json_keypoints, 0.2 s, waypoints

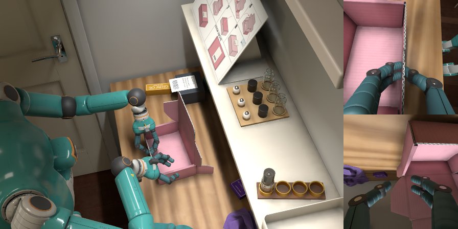R 492 -92 126, 76 3 -64, -1 100 4, 41, tips 0 -29 145, 12 29 146, -12 30 146. L 462 77 40, -6 -50 -87, -99 13 -1, 0, tips 0 11 143, 12 -3 145, -12 -3 143. Base. Camera 208 -948 1595, 21 58 -79, 91 -40 -6
{"right": {"points": [400.0, -95.3, 203.7, 491.9, -122.3, 125.2, 491.5, -61.0, 127.6], "thumb": [0.0, -29.0, 144.9], "index": [11.5, 29.3, 146.4], "middle": [-11.5, 29.7, 146.3]}, "left": {"points": [468.8, 136.1, 144.0, 452.2, 77.8, 39.9, 472.0, 75.3, 40.1], "thumb": [0.0, 10.6, 143.4], "index": [11.5, -3.0, 145.3], "middle": [-11.5, -3.1, 143.4]}, "base": [0.0, 0.0, 0.000]}

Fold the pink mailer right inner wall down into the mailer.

{"right": {"points": [417.8, -62.1, 185.7, 503.3, -105.2, 108.5, 507.0, -52.6, 101.6], "thumb": [0.0, -22.2, 143.5], "index": [11.5, 23.5, 145.4], "middle": [-11.5, 24.3, 145.3]}, "left": {"points": [467.2, 136.8, 129.0, 449.4, 79.9, 24.4, 469.2, 77.4, 24.3], "thumb": [0.0, -10.1, 132.3], "index": [11.5, 14.2, 137.0], "middle": [-11.5, 11.4, 137.3]}, "base": [0.0, -0.1, 0.000]}
